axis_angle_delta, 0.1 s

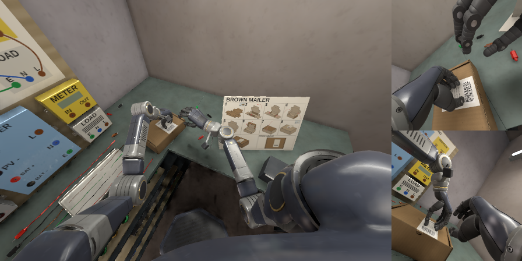R 570 -95 161, 64 51 -58, 45 36 82, 30, tips 15 24 124, 21 69 125, 4 69 125, -13 70 122, -28 71 110. L 629 -11 87, 1 0 -100, -78 63 -1, 30, tips 15 -24 124, 21 -69 125, 4 -69 125, -12 -70 122, -28 -72 109. Base. Head -17 52. Camera 104 -22 670, 59 -18 -79, -29 -96 0

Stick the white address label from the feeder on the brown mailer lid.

right position: 0.1 0.0 0.0; gripper: 3.0; thumb: 0.0 0.0 0.0; index: 0.0 0.0 0.0; middle: 0.0 0.0 0.0; ring: 0.0 0.0 0.0; little: 0.0 0.0 0.0
left position: -0.2 0.0 1.1; rotation: 0.14 0.98 -0.14 0.6; gripper: 3.0; thumb: 0.0 0.0 0.0; index: 0.0 0.1 0.0; middle: 0.0 -0.1 0.1; ring: 0.0 0.0 0.0; little: 0.0 0.0 0.0
base: 0.0 0.0 0.0
